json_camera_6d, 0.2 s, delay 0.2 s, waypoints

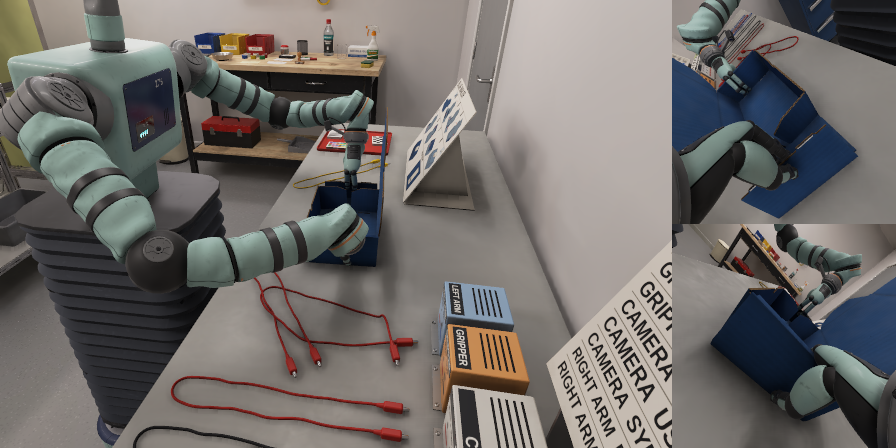R 27 77 898, 5 75 66, 22 -65 73, 4, tips 12 33 102, 18 48 104, 4 50 104. L 37 -105 1128, -1 70 71, 3 -71 70, 0, tips 12 -33 104, 18 -41 105, 1 -43 105. Base. Camera 532, 1 -86 -50
{"right": {"position": [0.027, 0.077, 0.898], "rotation": [-0.974, -0.111, 0.195, 0.220, -0.652, 0.726], "gripper": 0.004, "thumb": [0.012, 0.033, 0.102], "index": [0.018, 0.048, 0.104], "middle": [0.004, 0.050, 0.104]}, "left": {"position": [0.037, -0.105, 1.128], "rotation": [-0.999, -0.028, 0.016, 0.032, -0.713, 0.701], "gripper": 0.000, "thumb": [0.012, -0.033, 0.104], "index": [0.018, -0.041, 0.105], "middle": [0.001, -0.043, 0.105]}, "base": [0.000, 0.000, 0.000]}

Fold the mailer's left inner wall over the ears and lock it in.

{"right": {"position": [0.027, 0.088, 0.904], "rotation": [-0.975, -0.113, 0.192, 0.219, -0.647, 0.731], "gripper": 0.001, "thumb": [0.017, 0.056, 0.090], "index": [0.017, 0.031, 0.096], "middle": [0.004, 0.041, 0.100]}, "left": {"position": [0.037, -0.095, 1.116], "rotation": [-0.999, -0.028, 0.016, 0.032, -0.799, 0.600], "gripper": 0.000, "thumb": [0.018, -0.066, 0.083], "index": [0.015, -0.018, 0.091], "middle": [0.005, -0.031, 0.098]}, "base": [0.000, 0.000, 0.000]}
